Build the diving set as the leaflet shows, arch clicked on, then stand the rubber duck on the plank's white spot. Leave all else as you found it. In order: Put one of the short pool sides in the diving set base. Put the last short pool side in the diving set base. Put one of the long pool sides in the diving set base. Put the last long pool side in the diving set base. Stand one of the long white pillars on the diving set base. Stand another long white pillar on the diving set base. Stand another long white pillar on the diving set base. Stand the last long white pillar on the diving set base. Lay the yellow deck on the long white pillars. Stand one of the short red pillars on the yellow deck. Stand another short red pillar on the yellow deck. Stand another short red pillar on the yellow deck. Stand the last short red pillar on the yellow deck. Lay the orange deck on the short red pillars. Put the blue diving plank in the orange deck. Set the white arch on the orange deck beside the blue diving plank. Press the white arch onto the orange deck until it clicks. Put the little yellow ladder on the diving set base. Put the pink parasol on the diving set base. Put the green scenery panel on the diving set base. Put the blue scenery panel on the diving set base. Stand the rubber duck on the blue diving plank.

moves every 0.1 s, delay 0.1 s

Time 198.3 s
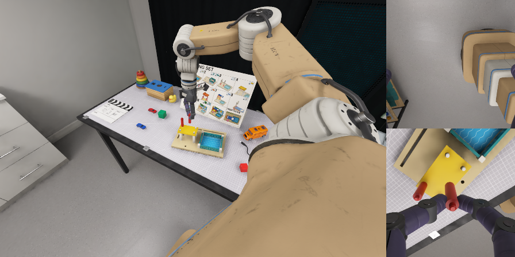C545 R498609381500600500537500407006t500490645i500512646e546523354 L371561224500600500565500576126t500575646i500426647e402490179 E450545

B510506515
hold
hold
hold
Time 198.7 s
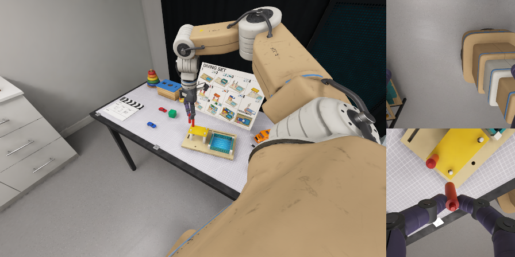C545 R498609381500600500537500407006t500490645i500512646e543523355 L371561224500600500565500576126t500575646i500426647e401490178 E450545

hold
hold
hold
hold
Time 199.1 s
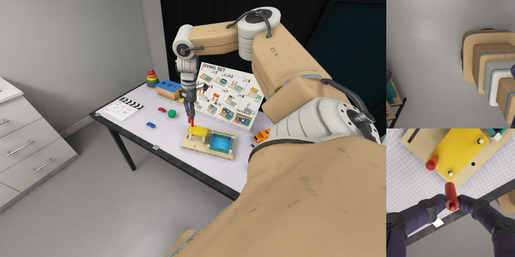C545 R497609381500600500537500407006t500490645i500512646e542523355 L370561224500600500565500576126t500575646i500426647e401490179 E450545

hold
R501508500498500499500
R502517500496500498500
R502520500
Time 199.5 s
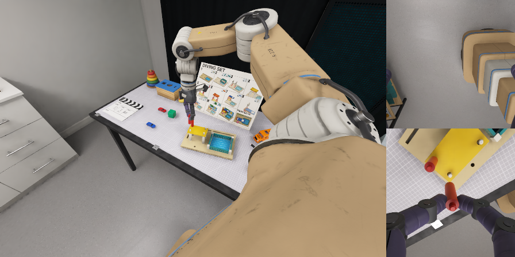C545 R498612381501600498537498407006t500490645i500512646e541524355 L370561224500600500565500576126t500575646i500426647e400490179 E450545

R501517500498500499500i500455465
R501512500
R501507499
R501504498
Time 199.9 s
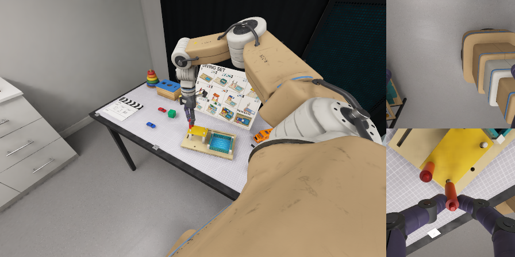C545 R498619382503600495537494407006t500490645i500512646e537528356 L370561224500600500565500576126t500575646i500426647e401490179 E450545

R501504498
hold
hold
hold
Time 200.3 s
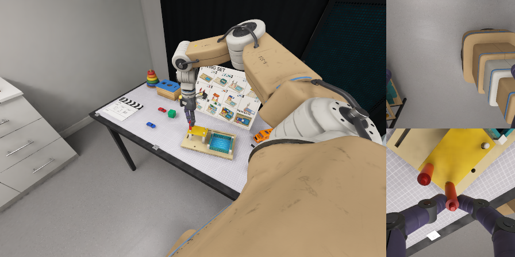C545 R498621382503600495537494407006t500490645i500512646e537530356 L370561224500600500565500576126t500575646i500426647e401490179 E450545

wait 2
R500499499
R500500499
R500501499
R500502498
R500503498
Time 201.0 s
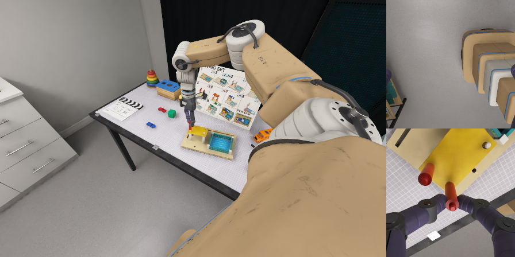C545 R498621382502600495537494407006t500490645i500512646e537530356 L370561224500600500565500576126t500575646i500426647e401490179 E450545

R501503499
R501504499
R501504498
R500502498
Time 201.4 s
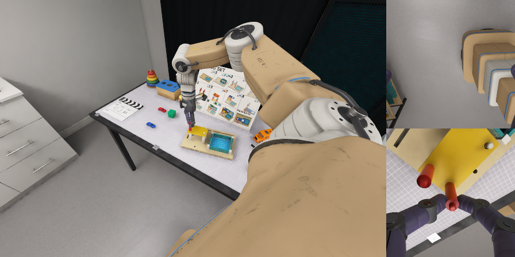C545 R498623382503600495537494407006t500490645i500512646e537531356 L370561224500600500565500576126t500575646i500426647e401490179 E450545

hold
R501500499
hold
hold
hold
R501499499
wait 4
Rt500527484i500455464
hold
hold
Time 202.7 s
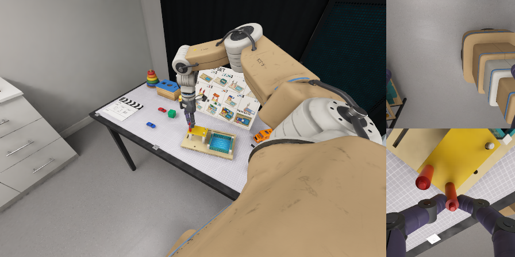C545 R498624382503600495537494407006t500489645i500512646e536532356 L370561224500600500565500576126t500575646i500426647e401490179 E450545

Rt500525486i500459469
Rt500512494i500478489
Rt500499500i500500501
Rt500498500i500502500
R501499499t500496500i500504500
Ri500504499
hold
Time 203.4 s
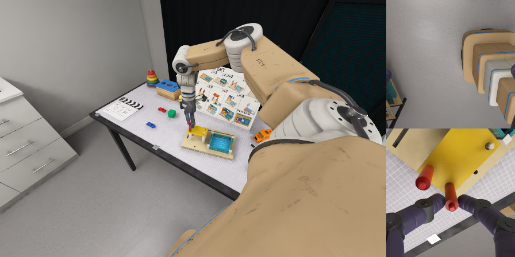C545 R498624382503600495537494407013t500486645i500515646e536532356 L370561224500600500565500576126t500575646i500426647e401490179 E450545

Rt500498500
Rt500498501i500502501
R500490498t500497501
R500480498
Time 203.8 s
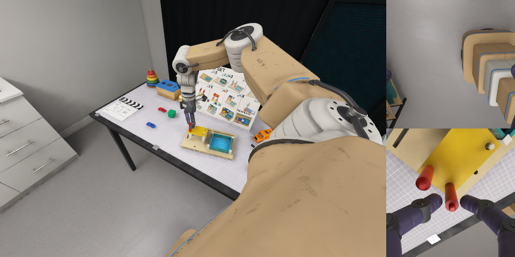C545 R498624382503600495537494407020t500482646i500518646e537532356 L370561224500600500565500576126t500575646i500426647e401490179 E450545

R504470493
R511465487
R519478478501501501500
R526499469502501501500
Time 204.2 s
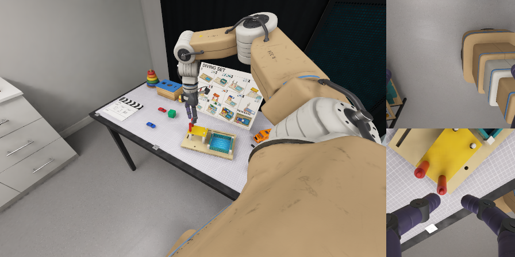C545 R501612378502600496537495407022t500481646i500519647e542526356 L370561224500600500565500576126t500575646i500426647e401490179 E450545

R529518467502502501500
R527527470
R523528473500501500500
R520525476501501500500
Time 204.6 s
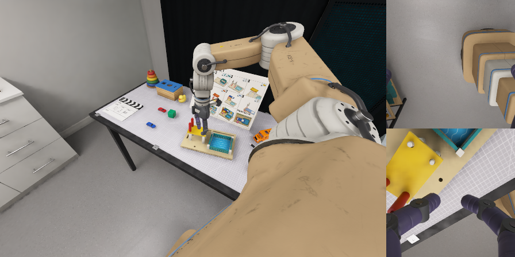C545 R512620366501600499535498406022t500481646i500519647e558530355 L370561224500600500565500576126t500575646i500426647e400490179 E450545

R516520481
R511513487
R506506492500500501500
R502501496
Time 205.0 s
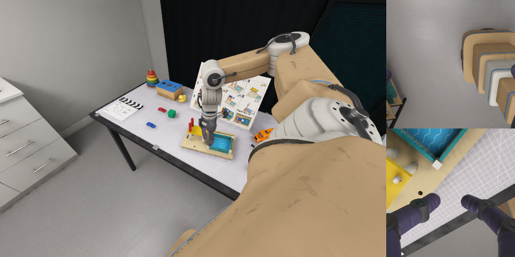C545 R517628359500600500534500406022t500481646i500519647e564535354 L370561224500600500565500576126t500575646i500426647e400490179 E450545

hold
hold
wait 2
B498499496
B492495487
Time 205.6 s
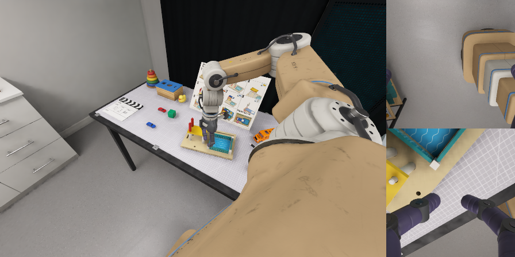C545 R518628359500600500534500406022t500481646i500519647e565535354 L370561224500600500565500576126t500575646i500426647e400490179 E450545

B484491475
B476487464
B469483453
B462480443
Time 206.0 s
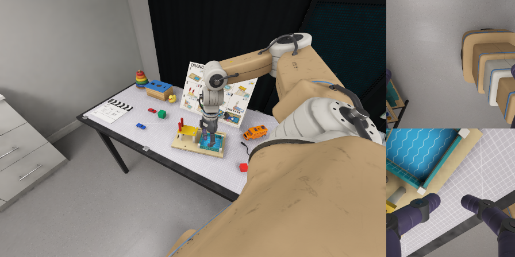C545 R518628358500600500534500406022t500481646i500519647e567535354 L371561224500600500565500576126t500575646i500426647e402490178 E450545

B457478435
R501499499 B452475428
B450474425
B447473420
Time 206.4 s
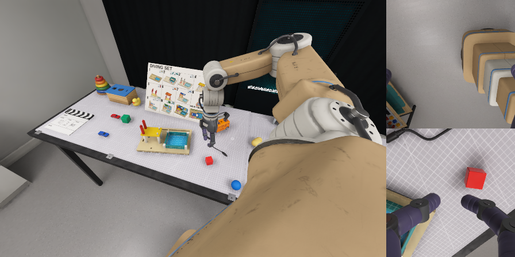C545 R518628358500600500534500406022t500481646i500519647e566535354 L370561224500600500565500576126t500575646i500426647e401490178 E450545

B447474420
B448474423
B449474425
B455477431
